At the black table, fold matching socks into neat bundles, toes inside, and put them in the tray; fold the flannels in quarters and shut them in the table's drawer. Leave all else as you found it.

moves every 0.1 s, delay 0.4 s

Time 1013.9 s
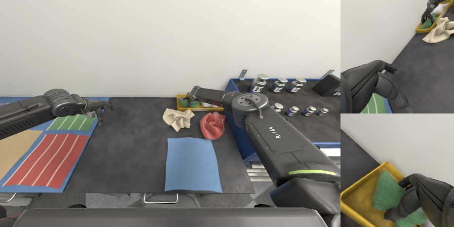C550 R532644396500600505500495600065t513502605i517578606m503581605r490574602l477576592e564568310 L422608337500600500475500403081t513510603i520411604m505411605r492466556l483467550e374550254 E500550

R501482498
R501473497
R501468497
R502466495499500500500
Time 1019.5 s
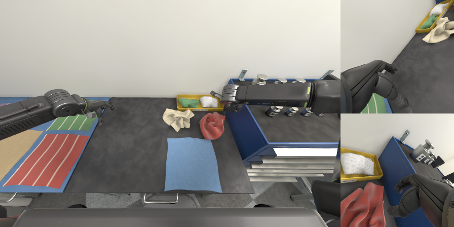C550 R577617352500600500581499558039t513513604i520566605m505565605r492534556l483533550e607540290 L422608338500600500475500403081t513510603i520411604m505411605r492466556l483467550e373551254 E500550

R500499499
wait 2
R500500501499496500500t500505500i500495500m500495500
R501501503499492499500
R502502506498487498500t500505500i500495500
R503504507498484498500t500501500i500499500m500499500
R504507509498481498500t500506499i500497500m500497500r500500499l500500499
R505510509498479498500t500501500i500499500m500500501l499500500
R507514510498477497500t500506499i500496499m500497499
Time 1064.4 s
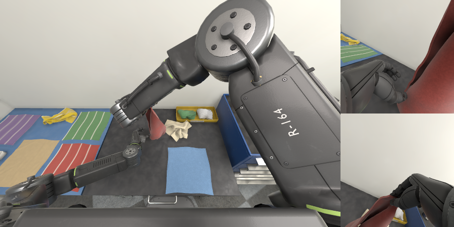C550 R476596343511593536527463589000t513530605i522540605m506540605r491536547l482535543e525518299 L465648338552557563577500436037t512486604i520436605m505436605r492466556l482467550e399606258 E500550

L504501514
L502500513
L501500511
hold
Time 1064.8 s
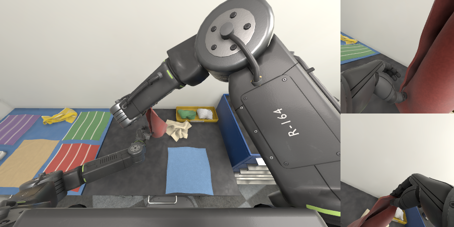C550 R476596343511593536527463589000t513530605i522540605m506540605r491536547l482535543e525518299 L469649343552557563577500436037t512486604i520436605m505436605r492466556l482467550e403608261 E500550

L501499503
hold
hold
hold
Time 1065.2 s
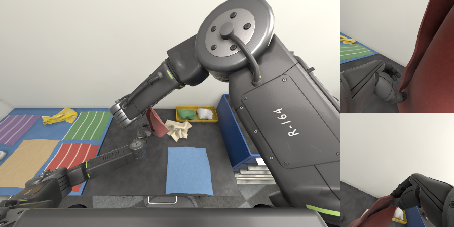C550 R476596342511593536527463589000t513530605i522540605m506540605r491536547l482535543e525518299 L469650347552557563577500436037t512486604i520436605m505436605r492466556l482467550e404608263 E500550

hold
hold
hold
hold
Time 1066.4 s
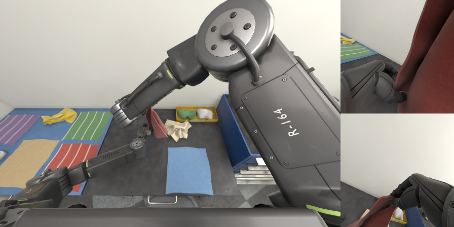C550 R476596342511593536527463589000t513530605i522540605m506540605r491536547l482535543e525518299 L469650347552557563577500436037t512486604i520436605m505436605r492466556l482467550e404608263 E500550

hold
hold
hold
hold
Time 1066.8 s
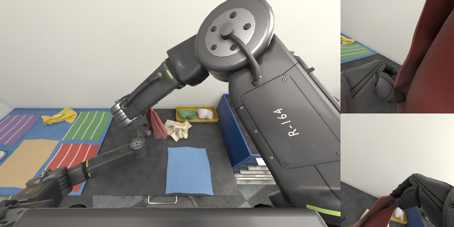C550 R476596342511593536527463589000t513530605i522540605m506540605r491536547l482535543e525518299 L469650347552557563577500436037t512486604i520436605m505436605r492466556l482467550e404608263 E500550

hold
hold
hold
hold
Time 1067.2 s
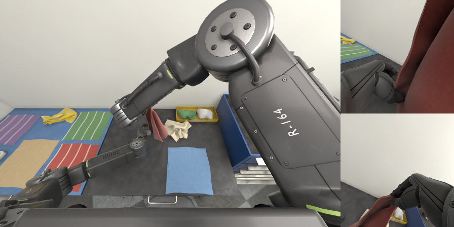C550 R476596342511593536527463589000t513530605i522540605m506540605r491536547l482535543e525518299 L469650347552557563577500436037t512486604i520436605m505436605r492466556l482467550e404608263 E500550

hold
hold
hold
hold
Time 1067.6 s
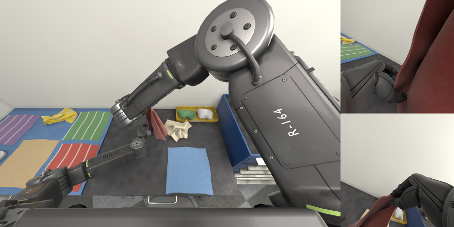C550 R476596342511593536527463589000t513530605i522540605m506540605r491536547l482535543e525518299 L469650347552557563577500436037t512486604i520436605m505436605r492466556l482467550e404608263 E500550

hold
hold
hold
hold
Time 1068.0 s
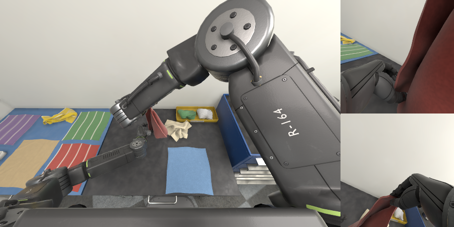C550 R476596342511593536527463589000t513530605i522540605m506540605r491536547l482535543e525518299 L469650347552557563577500436037t512486604i520436605m505436605r492466556l482467550e404608263 E500550

hold
hold
hold
hold
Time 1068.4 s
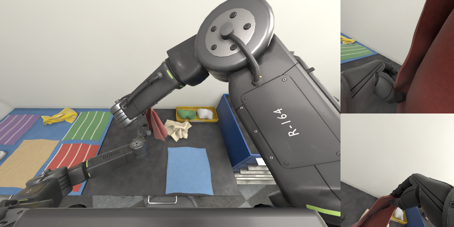C550 R476596342511593536527463589000t513530605i522540605m506540605r491536547l482535543e525518299 L469650347552557563577500436037t512486604i520436605m505436605r492466556l482467550e404608263 E500550

hold
hold
hold
hold
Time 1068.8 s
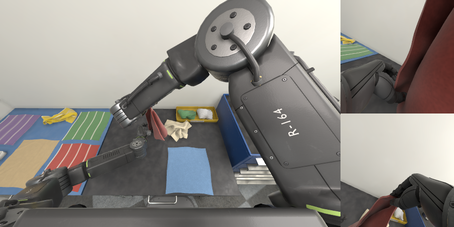C550 R476596342511593536527463589000t513530605i522540605m506540605r491536547l482535543e525518299 L469650347552557563577500436037t512486604i520436605m505436605r492466556l482467550e404608263 E500550

hold
hold
hold
hold
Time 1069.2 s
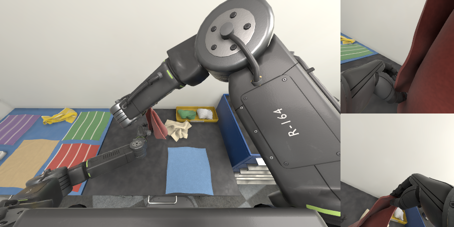C550 R476596342511593536527463589000t513530605i522540605m506540605r491536547l482535543e525518299 L469650347552557563577500436037t512486604i520436605m505436605r492466556l482467550e404608263 E500550

hold
hold
hold
hold
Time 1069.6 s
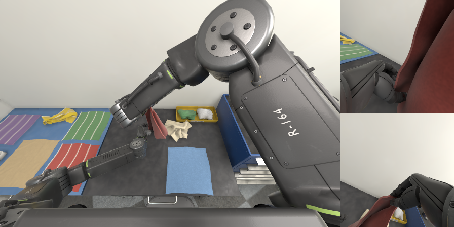C550 R476596342511593536527463589000t513530605i522540605m506540605r491536547l482535543e525518299 L469650347552557563577500436037t512486604i520436605m505436605r492466556l482467550e404608263 E500550

hold
hold
hold
hold
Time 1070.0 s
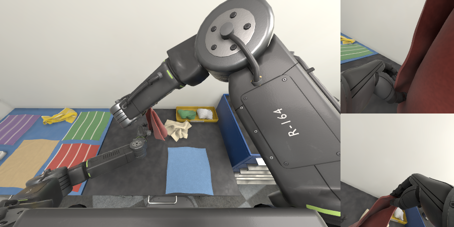C550 R476596342511593536527463589000t513530605i522540605m506540605r491536547l482535543e525518299 L469650347552557563577500436037t512486604i520436605m505436605r492466556l482467550e404608263 E500550

hold
hold
hold
hold
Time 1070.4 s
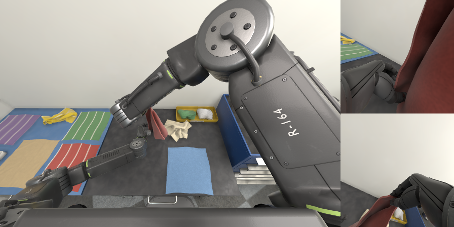C550 R476596342511593536527463589000t513530605i522540605m506540605r491536547l482535543e525518299 L469650347552557563577500436037t512486604i520436605m505436605r492466556l482467550e404608263 E500550

hold
hold
hold
hold
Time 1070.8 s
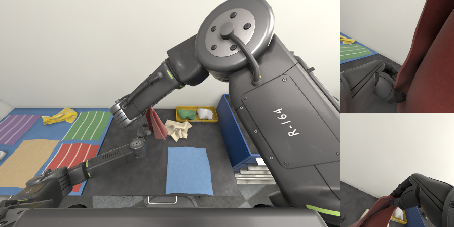C550 R476596342511593536527463589000t513530605i522540605m506540605r491536547l482535543e525518299 L469650347552557563577500436037t512486604i520436605m505436605r492466556l482467550e404608263 E500550

L501500498t500497500i500502500m500502500
L501500497t500495500i500505500m500504500
L502500496m500504500
L502500496t500496500i500504500m500504500
L502500496t500496500i500504500m500504500
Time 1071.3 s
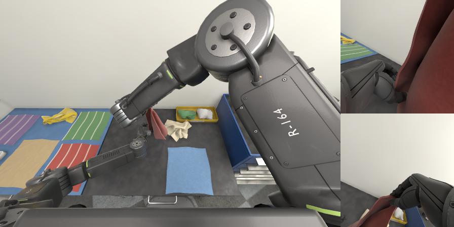C550 R476596342511593536527463589000t513530605i522540605m506540605r491536547l482535543e525518299 L469650347552557563577500436035t512484604i520437605m505437605r492466556l482467550e404608263 E500550

L502499496t500496500i500504500m500504500
L502499495t500496500i500504500m500504500
L502499495t500496500i500504500m500504500
L502500495t500496500i500504500m500504500
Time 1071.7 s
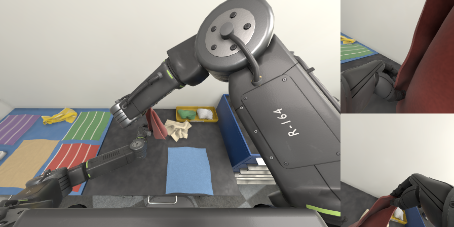C550 R476596342511593536527463589000t513530605i522540605m506540605r491536547l482535543e525518299 L469650346552557563577500436025t512479604i520443605m505442605r492466556l482467550e404608263 E500550

L502500496t500496500i500505500m500504500
L502500496t500496500i500505500m500504500
L502499496t500496500i500505500m500504500
L502499496t500496500i500505500m500505500
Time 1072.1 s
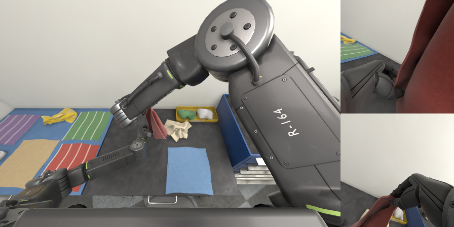C550 R476596342511593536527463589000t513530605i522540605m506540605r491536547l482535543e525518299 L469650345552557563577500436016t513475604i520447605m505446605r492466556l482467550e404608262 E500550

L502499496t500495500i500505500m500505500
Lt500495500i500505500m500505500
Lt500495500i500505500m500505500
Lt500495500i500506499m500505500
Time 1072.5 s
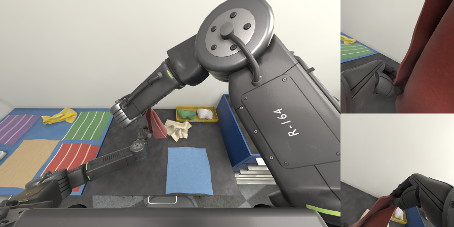C550 R476596342511593536527463589000t513530605i522540605m506540605r491536547l482535543e525518299 L470650344552557563577500436005t513470605i520453605m505452605r492466556l482467550e404608262 E500550

Lt500493499i499506498m500506499
Lt500493499m500507499
Lt500490497i498505498m499505497r500500499
Lt501484494i497508497m499507495r500500498l500500498
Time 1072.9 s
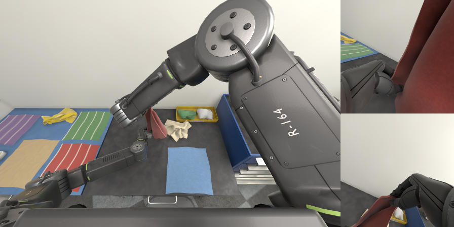C550 R476596342511593536527463589000t513530605i522540605m506540605r491536547l482535543e525518299 L470650343552557563577500436000t513469606i521456606m505455606r492466556l482467550e404608262 E500550

Lt502478492i496510496m498509494r500500497
Lt502479492l501500498
L499499499m499510495r500500498l501499498
L495498499501502501500r500500498
L490496498501504501500r500500498l500500498
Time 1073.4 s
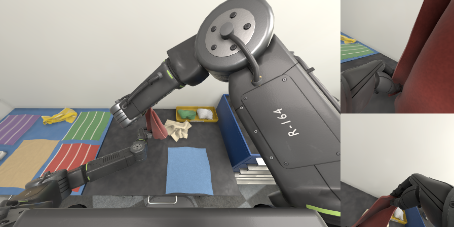C550 R476596342511593536527463589000t513530605i522540605m506540605r491536547l482535543e525518299 L470650343552557563577500436000t512468606i521458606m505456606r492466554l482467548e404608261 E500550

L485495498502506502500r500500498l500500498
L481494498502506502500r500500498
L479493498502507502500r500500498l500500498
L478493498502507502500r500500498
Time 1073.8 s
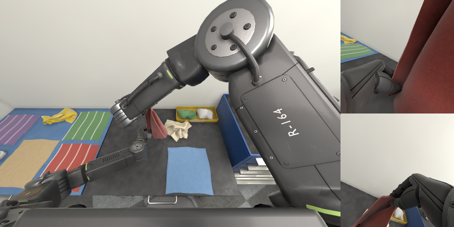C550 R476596342511593536527463589000t513530605i522540605m506540605r491536547l482535543e525518299 L469650343553557563576501435000t512467606i520457606m503457606r492466552l483466546e403607261 E500550

L479493498502507502500r500499498l500499499
L481493498502507502500l500499499
L483493498502506502500
L487495498502505501500r499499499
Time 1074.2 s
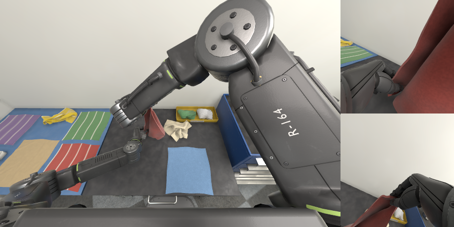C550 R476596342511593536527463589000t513530605i522540605m506540605r491536547l482535543e525518299 L462648343556557559571504429000t512467606i520457606m504457606r492467549l482466544e396602259 E500550

L492497498501503501500
hold
L500499499r500499499
hold
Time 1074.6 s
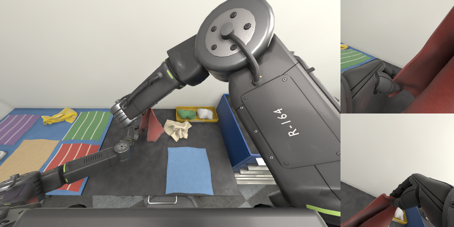C550 R476596343511593536527463589000t513530605i522540605m506540605r491536547l482535543e525518299 L456646342559557557565507425000t512467606i520457606m504457606r492466548l482465543e391597257 E500550

hold
Lr500499500
hold
hold
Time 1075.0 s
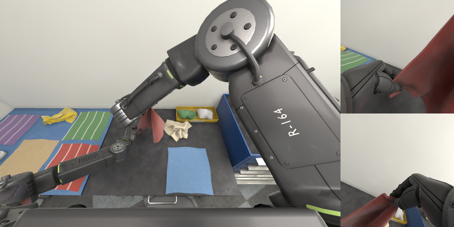C550 R476596343511593536527463589000t513530605i522540605m506540605r491536547l482535543e525518299 L455646342560557556564507424000t512467606i520457606m504457606r492464547l482465543e390596256 E500550

L501499499
hold
hold
hold
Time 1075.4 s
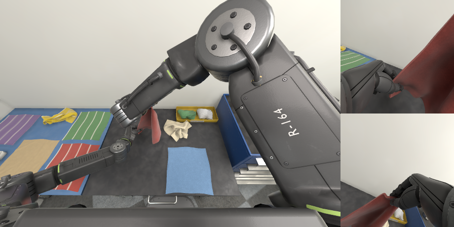C550 R476596343511593536527463589000t513530605i522540605m506540605r491536547l482535543e525518299 L455646342560557556564507424000t512467606i520457606m504457606r492464547l482465543e390596256 E500550

hold
hold
hold
hold
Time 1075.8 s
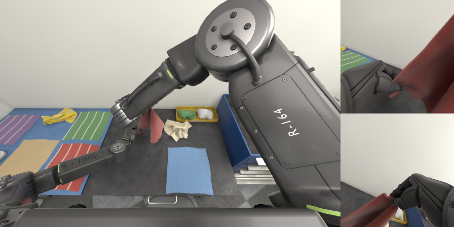C550 R476596343511593536527463589000t513530605i522540605m506540605r491536547l482535543e525518299 L455646342560557556564507424000t512467606i520457606m504457606r492464547l482465543e390596256 E500550

hold
hold
hold
hold
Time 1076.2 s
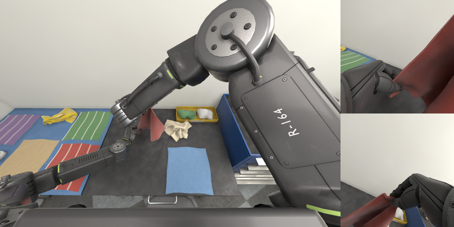C550 R476596343511593536527463589000t513530605i522540605m506540605r491536547l482535543e525518299 L455646342560557556564507424000t512467606i520457606m504457606r492464547l482465543e390596256 E500550

hold
hold
hold
hold
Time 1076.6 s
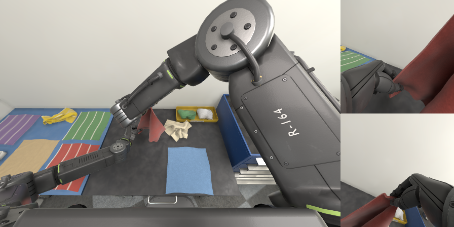C550 R476596343511593536527463589000t513530605i522540605m506540605r491536547l482535543e525518299 L455646342560557556564507424000t512467606i520457606m504457606r492464547l482465543e390596256 E500550

hold
hold
hold
hold
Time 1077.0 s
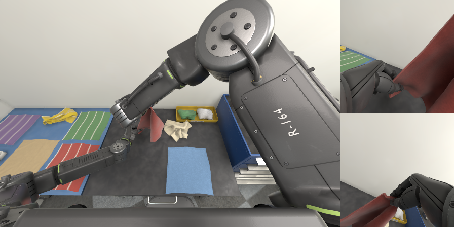C550 R476596343511593536527463589000t513530605i522540605m506540605r491536547l482535543e525518299 L455646342560557556564507424000t512467606i520457606m504457606r492464547l482465543e390596256 E500550

hold
hold
hold
hold
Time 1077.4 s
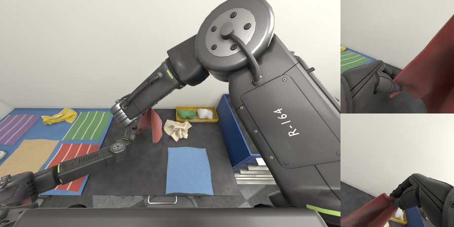C550 R476596343511593536527463589000t513530605i522540605m506540605r491536547l482535543e525518299 L455646342560557556564507424000t512467606i520457606m504457606r492464547l482465543e390596256 E500550

hold
hold
hold
hold
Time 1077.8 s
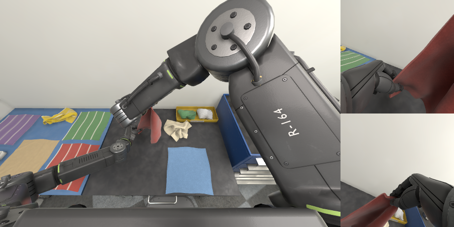C550 R476596343511593536527463589000t513530605i522540605m506540605r491536547l482535543e525518299 L455646342560557556564507424000t512467606i520457606m504457606r492464547l482465543e390596256 E500550

hold
hold
hold
hold
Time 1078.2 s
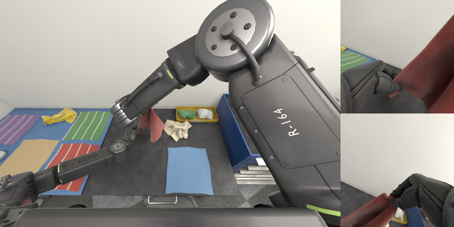C550 R476596343511593536527463589000t513530605i522540605m506540605r491536547l482535543e525518299 L455646342560557556564507424000t512467606i520457606m504457606r492464547l482465543e390596256 E500550

hold
hold
hold
hold
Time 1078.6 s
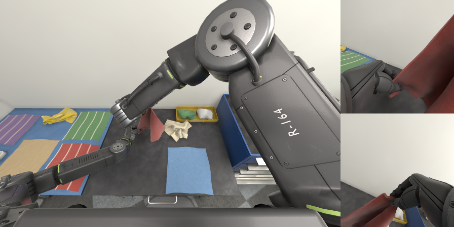C550 R476596343511593536527463589000t513530605i522540605m506540605r491536547l482535543e525518299 L455646342560557556564507424000t512467606i520457606m504457606r492464547l482465543e390596256 E500550

hold
hold
hold
hold
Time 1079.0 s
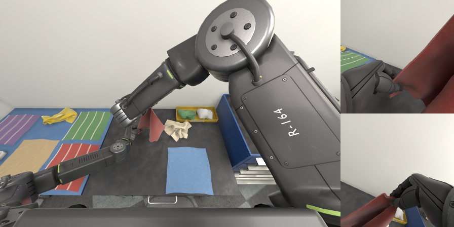C550 R476596343511593536527463589000t513530605i522540605m506540605r491536547l482535543e525518299 L455646342560557556564507424000t512467606i520457606m504457606r492464547l482465543e390596256 E500550

hold
hold
hold
hold
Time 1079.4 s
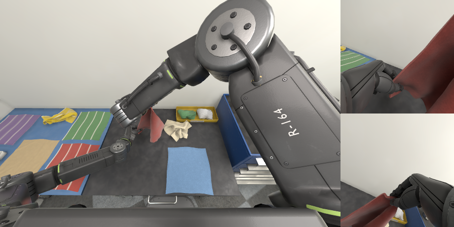C550 R476596343511593536527463589000t513530605i522540605m506540605r491536547l482535543e525518299 L455646342560557556564507424000t512467606i520457606m504457606r492464547l482465543e390596256 E500550

hold
hold
hold
hold
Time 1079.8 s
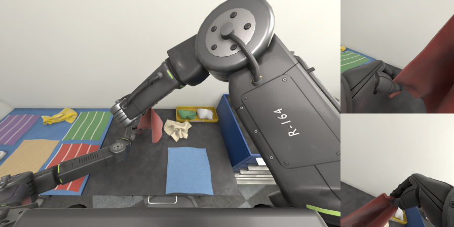C550 R476596343511593536527463589000t513530605i522540605m506540605r491536547l482535543e525518299 L455646342560557556564507424000t512467606i520457606m504457606r492464547l482465543e390596256 E500550

hold
hold
hold
hold
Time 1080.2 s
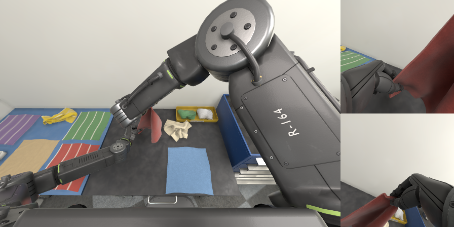C550 R476596343511593536527463589000t513530605i522540605m506540605r491536547l482535543e525518299 L455646342560557556564507424000t512467606i520457606m504457606r492464547l482465543e390596256 E500550

hold
hold
hold
hold
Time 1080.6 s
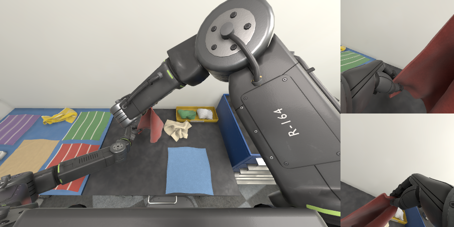C550 R476596343511593536527463589000t513530605i522540605m506540605r491536547l482535543e525518299 L455646342560557556564507424000t512467606i520457606m504457606r492464547l482465543e390596256 E500550

hold
hold
hold
hold
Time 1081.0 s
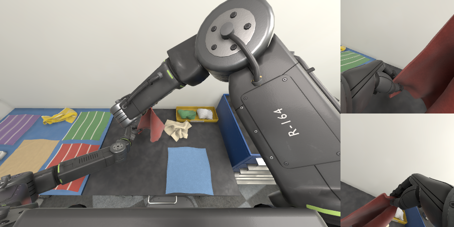C550 R476596343511593536527463589000t513530605i522540605m506540605r491536547l482535543e525518299 L455646342560557556564507424000t512467606i520457606m504457606r492464547l482465543e390596256 E500550

hold
hold
hold
hold
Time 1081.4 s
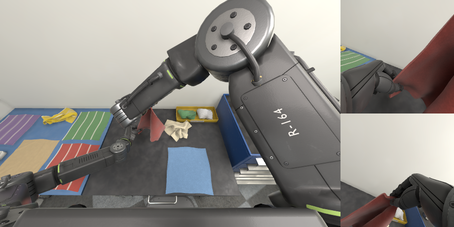C550 R476596343511593536527463589000t513530605i522540605m506540605r491536547l482535543e525518299 L455646342560557556564507424000t512467606i520457606m504457606r492464547l482465543e390596256 E500550

hold
hold
hold
hold
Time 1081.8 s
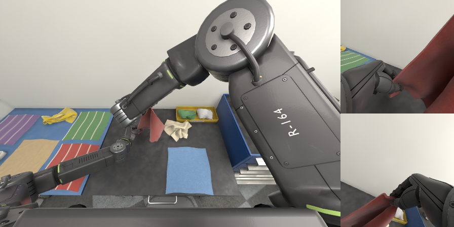C550 R476596343511593536527463589000t513530605i522540605m506540605r491536547l482535543e525518299 L455646342560557556564507424000t512467606i520457606m504457606r492464547l482465543e390596256 E500550

hold
hold
hold
hold
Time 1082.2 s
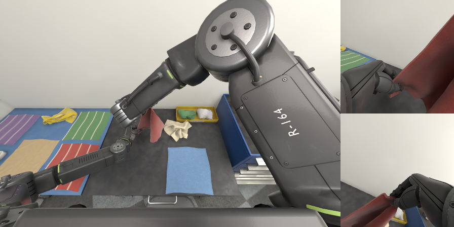C550 R476596343511593536527463589000t513530605i522540605m506540605r491536547l482535543e525518299 L455646342560557556564507424000t512467606i520457606m504457606r492464547l482465543e390596256 E500550

hold
hold
hold
hold
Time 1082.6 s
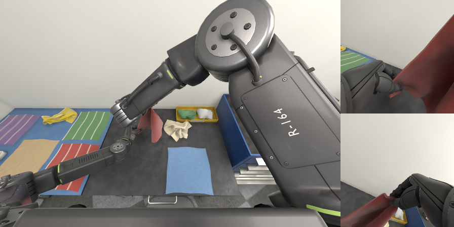C550 R476596343511593536527463589000t513530605i522540605m506540605r491536547l482535543e525518299 L455646342560557556564507424000t512467606i520457606m504457606r492464547l482465543e390596256 E500550

hold
hold
hold
hold
